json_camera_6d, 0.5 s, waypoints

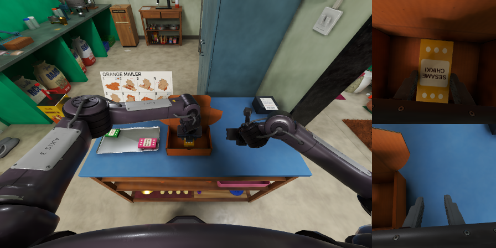R 226 46 644, 3 5 100, 100 1 -3, 35. L 16 74 721, 0 41 91, 100 1 0, 54. Base. Head 0 50. Camera 1474, 0 -64 -77
{"right": {"position": [0.226, 0.046, 0.644], "rotation": [0.008, -0.999, 0.052, 1.000, 0.007, -0.030], "gripper": 0.035}, "left": {"position": [0.016, 0.074, 0.721], "rotation": [0.011, -0.914, 0.405, 1.000, 0.011, -0.003], "gripper": 0.054}, "base": [0.000, 0.000, 0.000], "head": [-0.002, 0.872]}

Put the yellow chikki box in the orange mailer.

{"right": {"position": [0.226, 0.046, 0.644], "rotation": [0.008, -0.999, 0.052, 1.000, 0.007, -0.030], "gripper": 0.035}, "left": {"position": [0.016, 0.107, 0.760], "rotation": [0.020, -0.912, 0.409, 1.000, 0.017, -0.010], "gripper": 0.073}, "base": [0.000, 0.000, 0.001], "head": [-0.001, 0.872]}
